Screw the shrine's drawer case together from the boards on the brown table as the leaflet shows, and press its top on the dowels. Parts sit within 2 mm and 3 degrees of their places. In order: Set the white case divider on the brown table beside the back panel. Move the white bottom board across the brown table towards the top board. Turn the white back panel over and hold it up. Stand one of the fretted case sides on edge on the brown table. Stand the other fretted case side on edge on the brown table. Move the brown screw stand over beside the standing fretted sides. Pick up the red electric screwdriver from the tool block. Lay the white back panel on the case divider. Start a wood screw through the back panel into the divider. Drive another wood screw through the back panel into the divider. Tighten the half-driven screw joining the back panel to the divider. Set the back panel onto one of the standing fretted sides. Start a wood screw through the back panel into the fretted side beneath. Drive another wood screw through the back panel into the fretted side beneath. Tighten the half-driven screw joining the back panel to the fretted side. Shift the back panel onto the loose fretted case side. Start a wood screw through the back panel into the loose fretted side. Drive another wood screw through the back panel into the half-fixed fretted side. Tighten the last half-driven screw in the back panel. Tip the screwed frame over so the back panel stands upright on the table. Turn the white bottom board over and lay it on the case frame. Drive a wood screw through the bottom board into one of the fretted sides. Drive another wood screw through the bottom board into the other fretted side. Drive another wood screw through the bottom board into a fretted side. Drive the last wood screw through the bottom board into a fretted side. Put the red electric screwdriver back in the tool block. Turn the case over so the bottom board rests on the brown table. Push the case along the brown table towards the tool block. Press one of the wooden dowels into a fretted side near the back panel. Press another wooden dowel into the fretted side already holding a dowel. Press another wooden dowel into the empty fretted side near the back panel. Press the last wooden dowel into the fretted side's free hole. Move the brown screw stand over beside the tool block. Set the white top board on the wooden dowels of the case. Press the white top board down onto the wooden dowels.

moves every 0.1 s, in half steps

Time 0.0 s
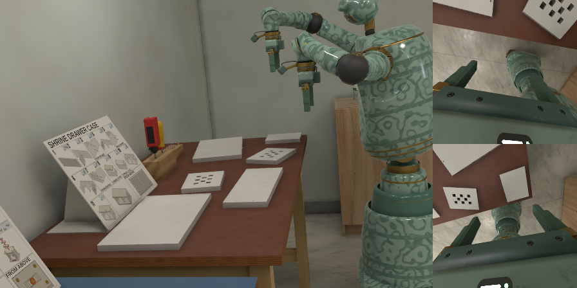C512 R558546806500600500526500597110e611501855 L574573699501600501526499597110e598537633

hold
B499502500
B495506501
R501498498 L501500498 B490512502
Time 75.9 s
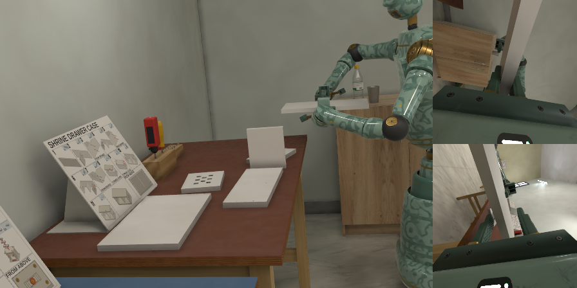C512 R612587832479500402501400500050e672543915 L606590798521500598500400500017e647598695

R510488574502510513500 L501488498
R499478562508520525500 L501480496
R489466551514528536500 L498454490
R479458543518534544500 L493424481
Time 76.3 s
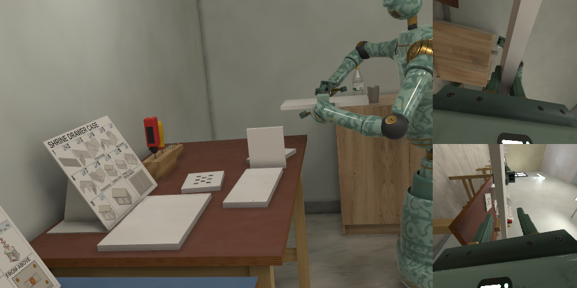C512 R612583844466501406516402493050e684541922 L605586797521501598500400501017e646597694

R476454540522538548500 L488396474
R476454540525540548500 L485382471506498500500
R478454542528540545500 L484382473504490501500
R479456543532540543500 L482394474504476501500
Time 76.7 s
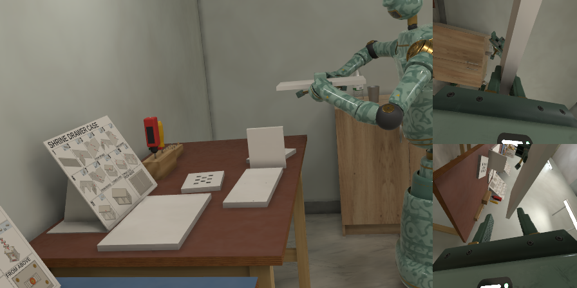C512 R606573854438501422544418464050e698542926 L601561791515501599500400501017e640586689

R481456541533540538500 L480412478504466501500
R482458537532536533500 L481432482504458501500
R483462535531532529500 L483448483504456501500
R488470529526526522500 L484462481506464502500
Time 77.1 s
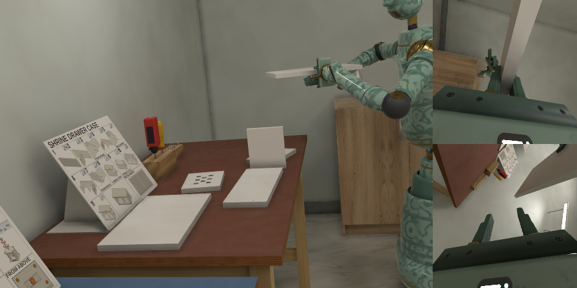C512 R602564861420501440548440435050e707546927 L596548787482501598500400501017e643575677

R492478522523520517500 L486476480506474502500e515452463
R492480519520518514500e511512499 L484486481504476501500e513446466
R492480519518516513500 L486486480503474500500e512452473
R494480519519518511500 L488484480503476503500e513484485
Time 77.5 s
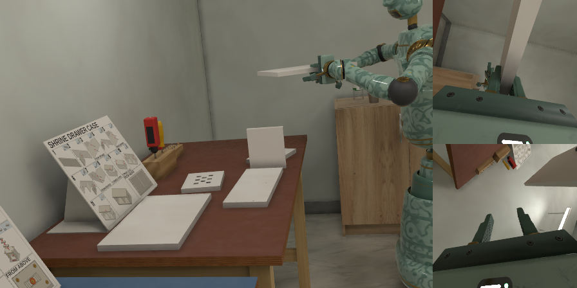C512 R600560865413500451544455422050e710548927 L592546781461501592500400501017e646563669

R491472523525522514500 L484486473503470503500
R487470531532528514500 L474492462503462503500
R486466535537530515500 L464492446505456504500e524576518
R487466537541532514500 L456494431505448504500e523576522
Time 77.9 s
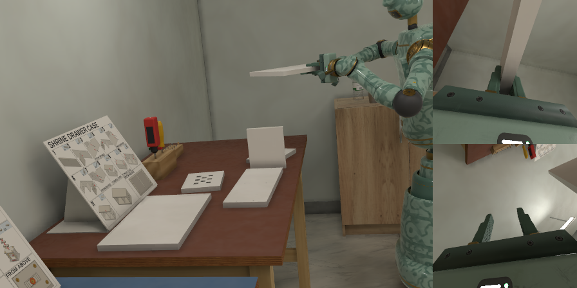C512 R597554872405500469530479407050e710543927 L585545771434501575500400501017e650573671

R489466535541532511500 L446494412505440504500
R492474525529524506500 L439492399505440504500
R496486515516514503500 L436492390502444504500
R499494507506506502500 L434494386500452503500
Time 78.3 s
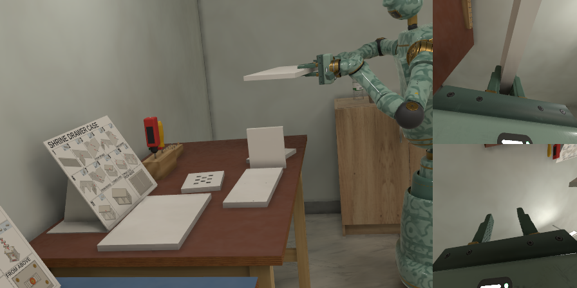C512 R595550876401501483517498401050e708540927 L572545749408501539499400500017e653584676

L434494386500464503500e520518501
L435496385499476504500e527506489
L438498387499486504500e530484471
L438500390499496502500e530454452
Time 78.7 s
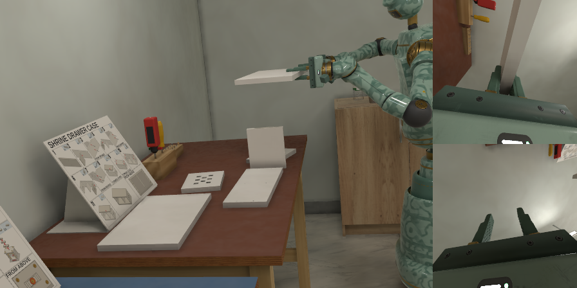C512 R595550877401500484516498401050e708540927 L558545726404501527499400500017e658583672

L442508398500504500500e534442448
L452528412499510502500e533438455
L463554429499510502500
L474580447500506503500
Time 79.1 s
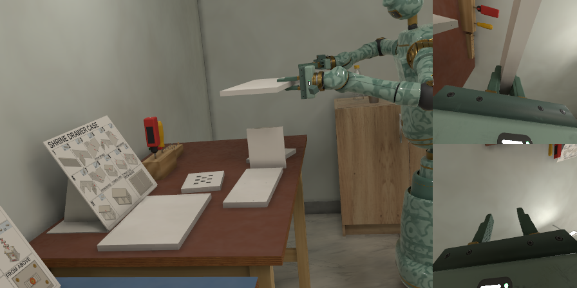C512 R595550876401500484516498401050e708540927 L549554709407501536499400500017e665567661

L481590463502502501500
L488572477
L493540486
L500512494
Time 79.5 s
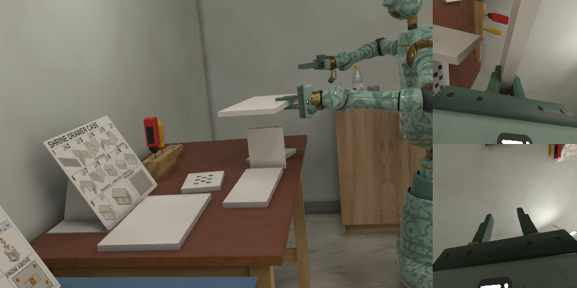C512 R595550876401500484516498401050e708540927 L546568704407502536498400500017e666570661

L503498500
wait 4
L502492501
hold
R504500501
hold
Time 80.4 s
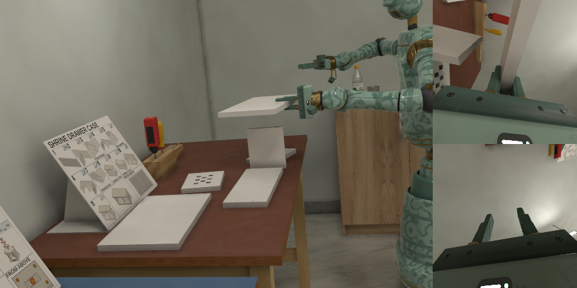C512 R595550877401500484516498401050e708540927 L546568704407502536498400500017e666570661

hold
hold
B500502500
B500507501
B501514503
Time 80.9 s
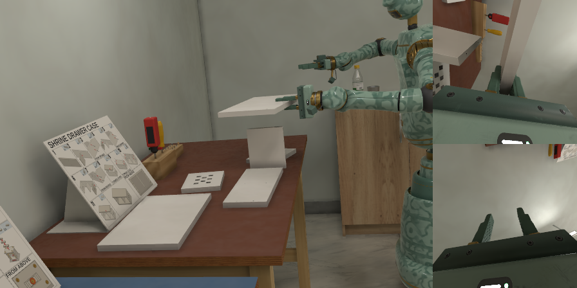C512 R595550876401500483517498401050e708540926 L546568703407502536498400501017e666570660

B502521504
B502527505
L501494498500500506500 B502533506
L503492500502500507500 B503539508
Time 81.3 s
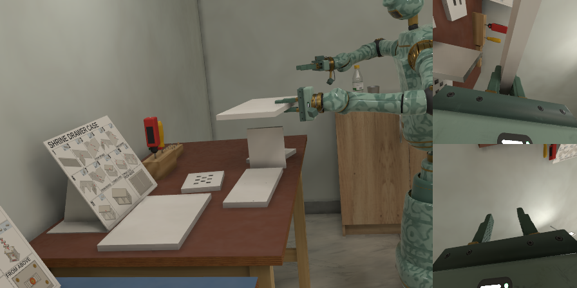C512 R591550863402500482518498402050e703540915 L544568690406502534498400501017e665570649

B504545509
R500498497 L501496498503500505500 B504550509
L501494498 B504554510
B504558511
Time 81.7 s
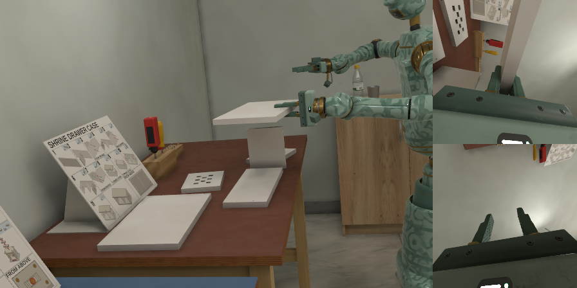C512 R582550839402500479521498402050e693540895 L541568665405500532500400500017e663571628

B504561511
B504563512
B505565512
B505566512
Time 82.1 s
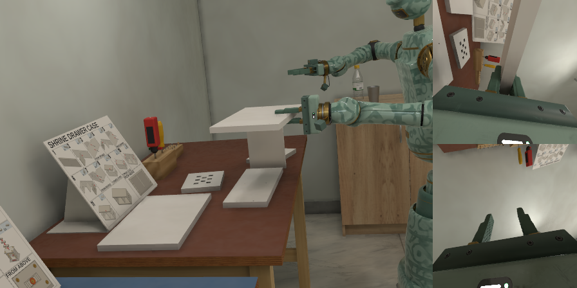C512 R575550813403500476524498403050e682540868 L539568637404500529500400500017e661571600

B505566512
B504565513
B504564512
B505562512
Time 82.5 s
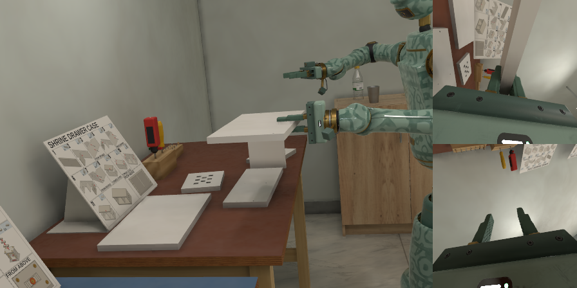C512 R566550776404500472527498404050e672540840 L537568600403500525500400500017e661571571

B505559511
B504556511
B503552510
B503548509
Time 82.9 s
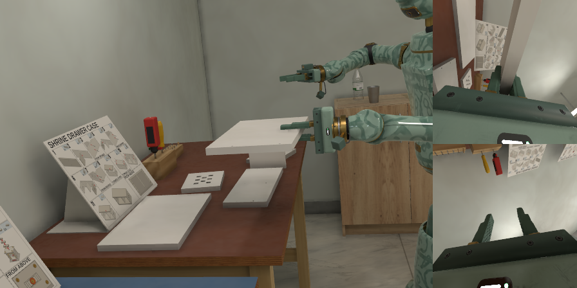C512 R560550751405500470530498405050e664540815 L536568574403501522499400500017e661571546

B503542508
B503536507
B503531505
B502525504
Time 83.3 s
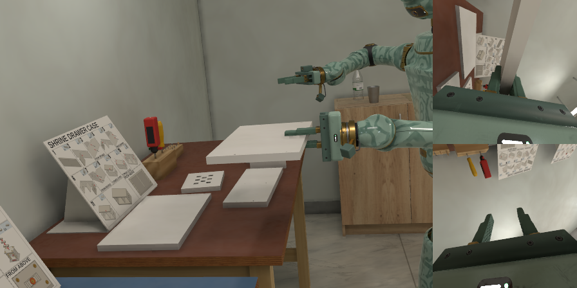C512 R556550729405500468532498405050e659540798 L536568551402500520500400500017e661571529

B501518503
B501511502
hold
hold
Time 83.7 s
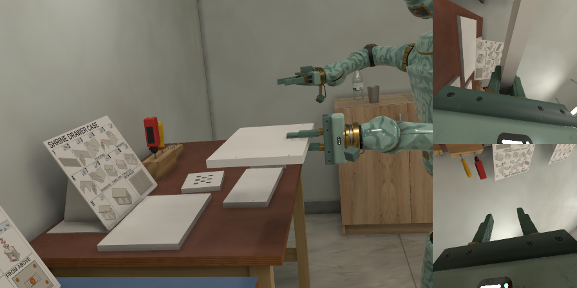C512 R555550723406500467533498406050e657540793 L536568545402500519500400500017e662571524

hold
hold
hold
hold
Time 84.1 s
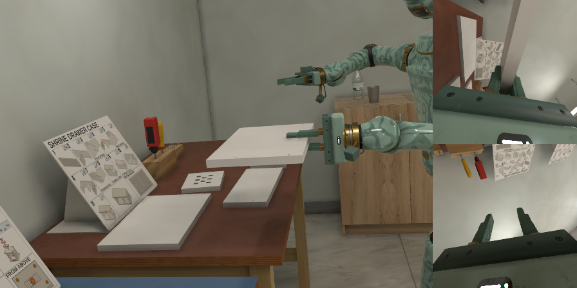C512 R555550723406500467533498406050e657540793 L536568545402500519500400500017e662571524

L502498501
L502510501
L502530501
L500560500
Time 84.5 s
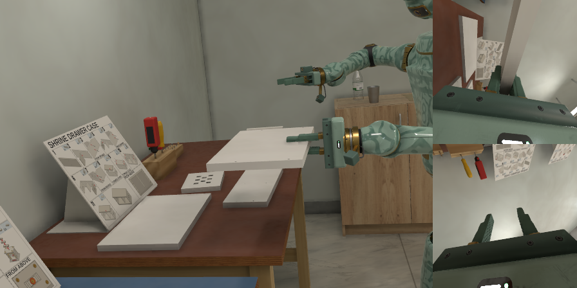C512 R555550723406500467533498406050e657540793 L536572545402500519500400500017e662573525

L498586499
L498604499
L498608499
L498610499
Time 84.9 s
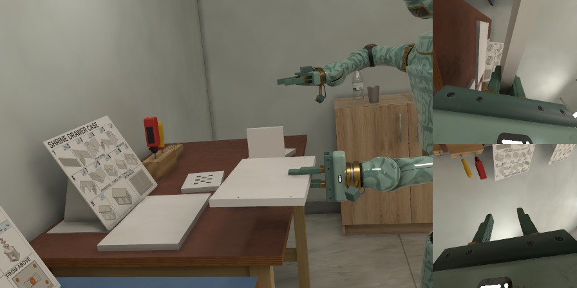C512 R555550723406500467533498406050e657540793 L536590545402500520500400500017e661582529

L498608499
L498600499
L500584500
L502556501
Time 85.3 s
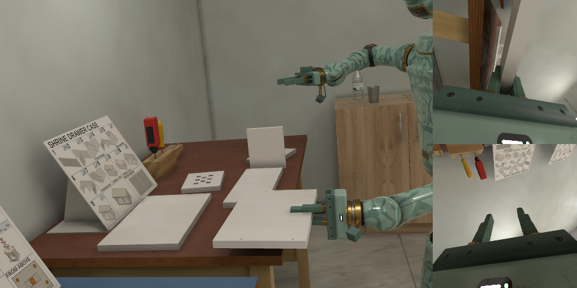C512 R555550723406500467533498406050e657540793 L535616545402500520500400500017e657589535

L502530501502500504500
hold
L502498501
hold
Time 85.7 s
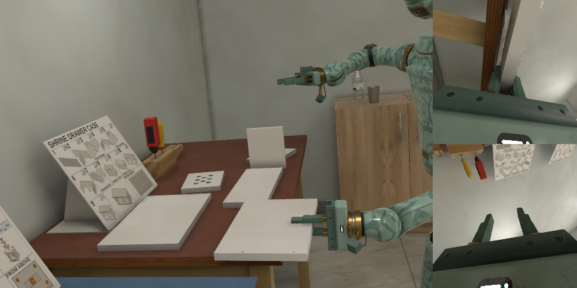C512 R555550723406500467533498406050e657540793 L535621545402500520500400500017e655591537

hold
L502496501
L503500500
L503502500
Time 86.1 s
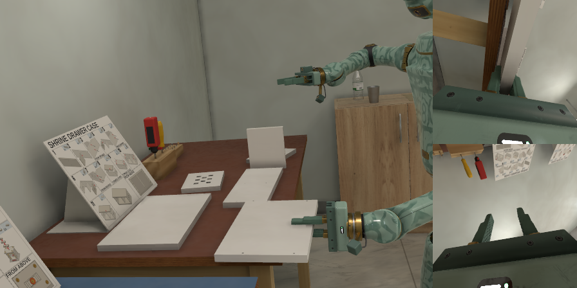C512 R555550723406500467533498406050e657540793 L535622545402500520500400500017e655591537

L500504500
L500504500
L502504501
L502504501
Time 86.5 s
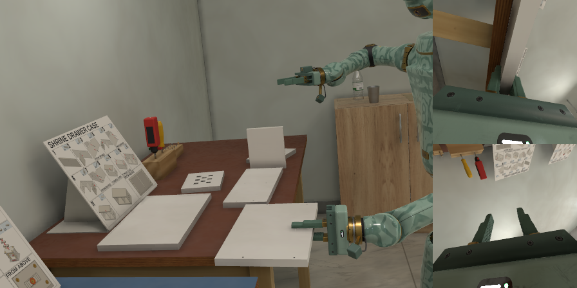C512 R555550723406500467533498406050e657540793 L535624545402500520500400500017e654592538

L502504501
L503504500
L503506500497500503500
L502496501500500503500
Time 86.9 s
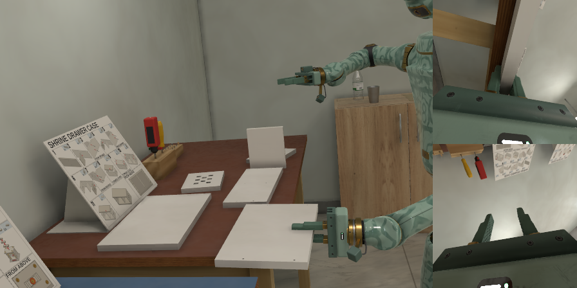C512 R555550724406500467533498406050e657540793 L535625545402498520501400499017e653592539

L502496501499500502500
hold
hold
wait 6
L500498500500500500533
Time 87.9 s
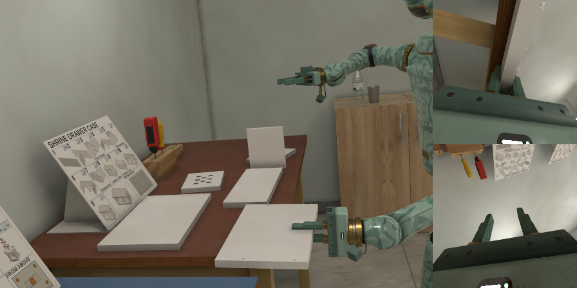C512 R555550723406500467533498406050e657540793 L535625545402499520501400499017e653592539

hold
hold
hold
L503500500
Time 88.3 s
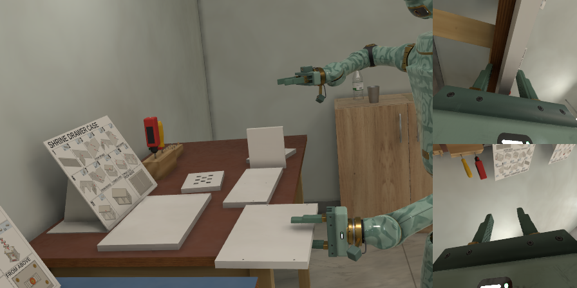C512 R555550723406500467533498406050e657540793 L535625545402499520501400499050e653592539

L508500499
L517498496498500499500
L539498491
L562498489498502499500
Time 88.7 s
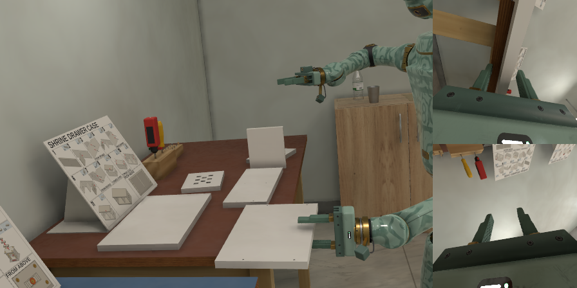C512 R555550723406500467533498406050e657540793 L541625544402500520500400500050e657591537

L573494488496502499500
L570486491490502497500
L549470505475502486500
L522450521460504479500
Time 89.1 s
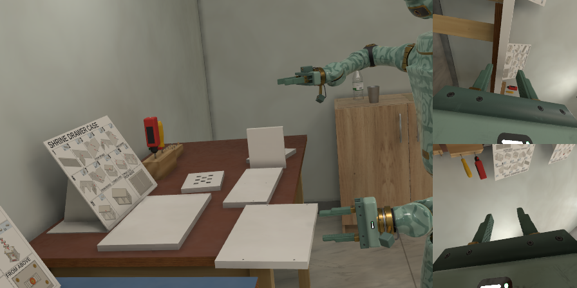C512 R555550723406500467533498406050e657540793 L553620543403510520493401513050e671586531

L503432534448508472500
L493428539443512468540
L487438549442516466540
L483456557443518465532
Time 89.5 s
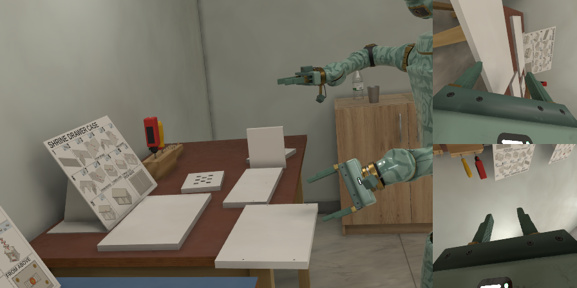C512 R555550723406500467533498406050e657540793 L551608551409536520476415547090e670573524

L481480560446520465500e424454491
L481498563448524466500e423504513
L478508576452530464500
L476508584453534463500
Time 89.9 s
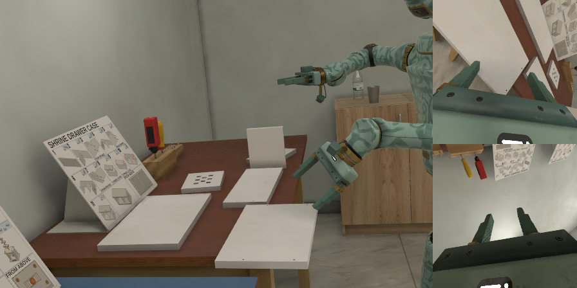C512 R555550723406500467533498406050e657540793 L547607566425565515470446579100e653571526

L473506587454538461500
L473504587457540461500
L473504585461542462500
L474504583466544460500
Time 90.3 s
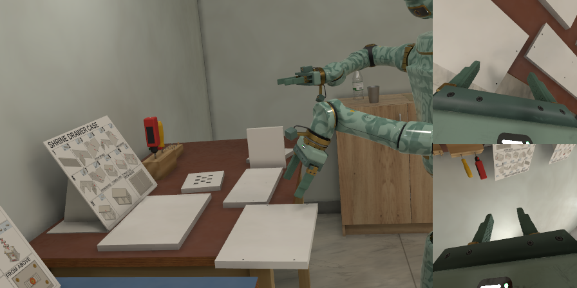C512 R555550723406500467533498406050e657540793 L540609587455589510490484598100e628575541

L474504586470546458500
L474502586472548458500
L476500584477548459500
L478500578481548460500
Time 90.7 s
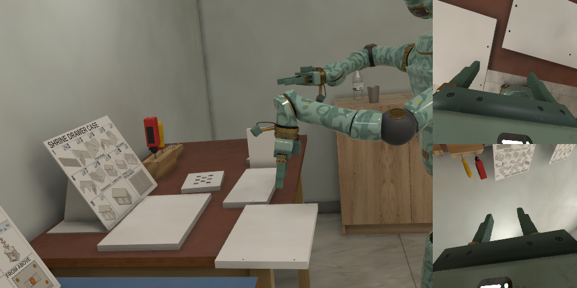C512 R555550723406500467533498406050e657540793 L535609606486599504524500597100e606569564

L484498562486538467500
L489498543490524478500
L495500522495512490500
hold
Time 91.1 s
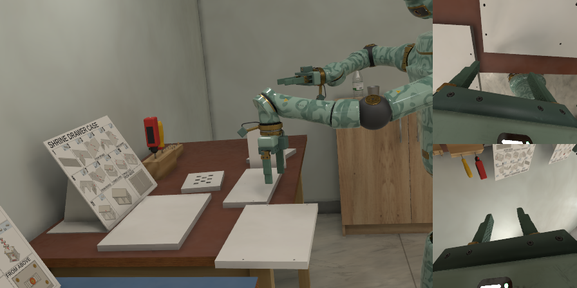C512 R555550724406500467533498406050e657540793 L533609614501600499540501591100e598562584

L501500498500500500500
hold
L500498500
B501496502
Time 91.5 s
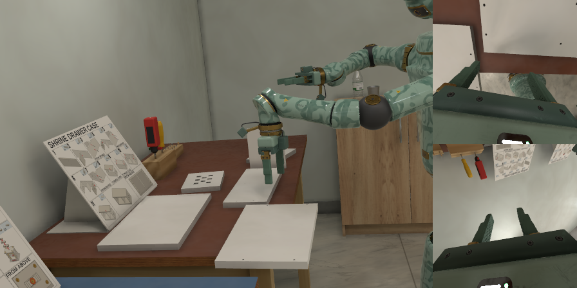C512 R555550723406500467533498406050e657540793 L533609614501600499540501592100e598562584

B504487505
B508475510
B512463514
B515453518
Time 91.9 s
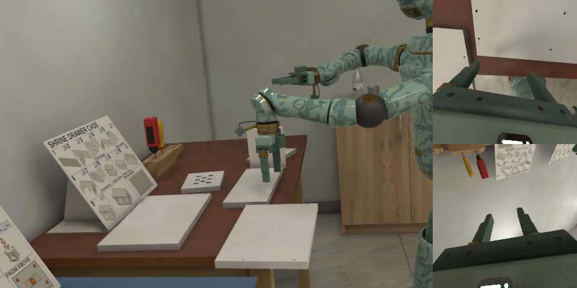C512 R550550729407500465535498407050e651540802 L531609619501600499538501593100e597562591

B518446520
B520441523
B521439524
B521439523
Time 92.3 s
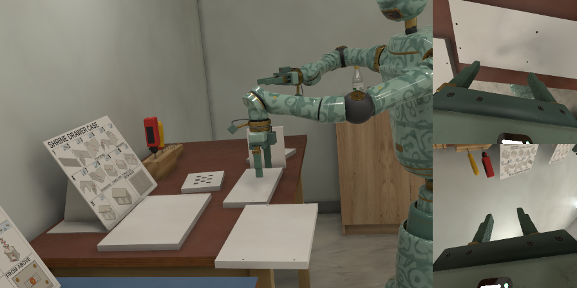C512 R538550744409500458542498409050e634540822 L526609633501600499532501595100e594562609

B520441522
B517446521
B515454518
B512465513
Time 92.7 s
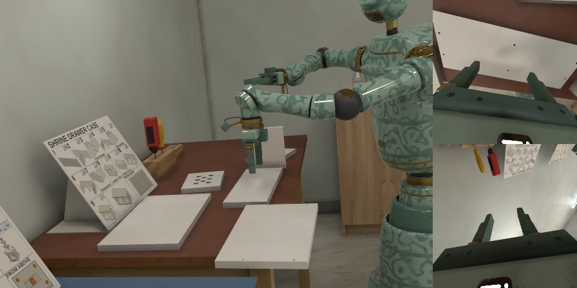C512 R525550759412500453547498412050e617540841 L521609647501600499525501597100e590562626

B508476509
B503488504
hold
hold
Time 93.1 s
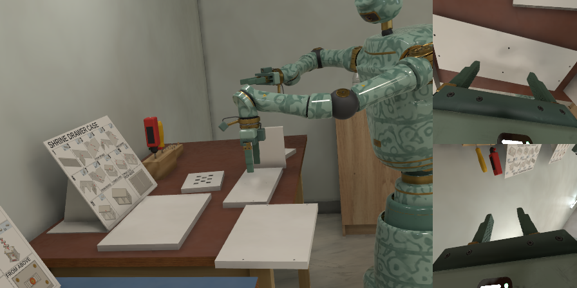C512 R523550761413500452548498413050e612540846 L520609649501600499524501597100e589562630

hold
hold
hold
hold
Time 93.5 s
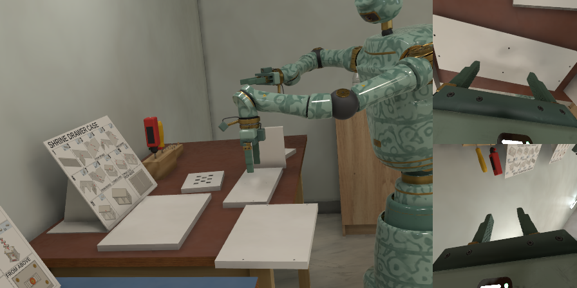C512 R523550761412500452548498412050e612540846 L520609649501600499524501597100e589562630

hold
hold
L500512500
L500526500502498501500
L500540500
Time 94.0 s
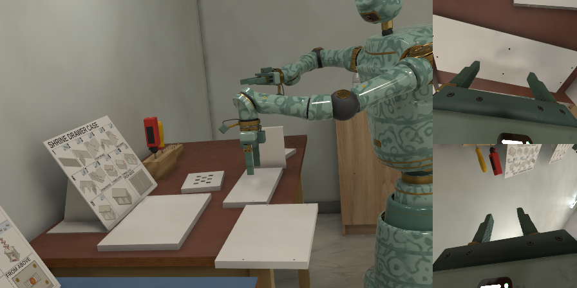C512 R523550761412500452548498412050e612540846 L519612649501600499524500597100e589563631

L500544500
L500536500
L500524500
L500512500
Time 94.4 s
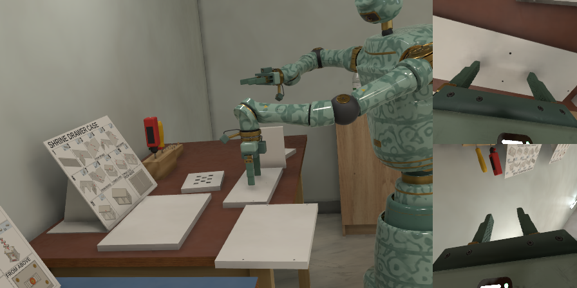C512 R523550761412500452548498412050e612540846 L519619649501600500523500597100e589566632

hold
hold
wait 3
L500500500
hold
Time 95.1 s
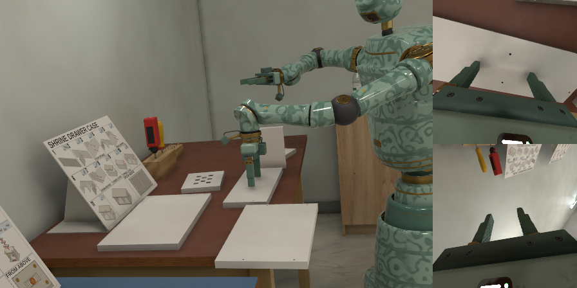C512 R523550761412500452548498412050e612540846 L519621649501600500523500597100e589567632

hold
hold
L501502498
L501508498
L501512498
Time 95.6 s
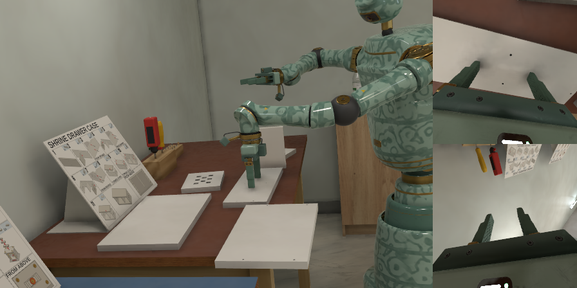C512 R523550761412500452548498412050e612540846 L519622649501600500523500597100e589567632

L502512501502500501500
L502514501
L502518501
L508518499
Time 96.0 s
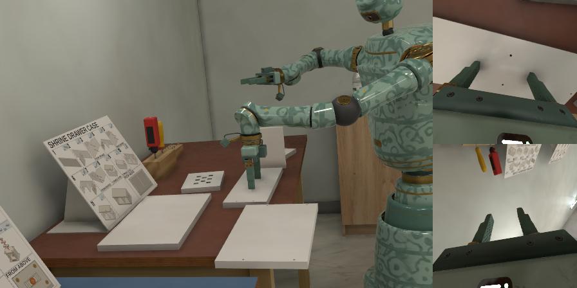C512 R523550761412500452548498412050e612540846 L519622649500600501523499597099e590567632

L517520496
L531522492497498500500
L542522488
L549522486
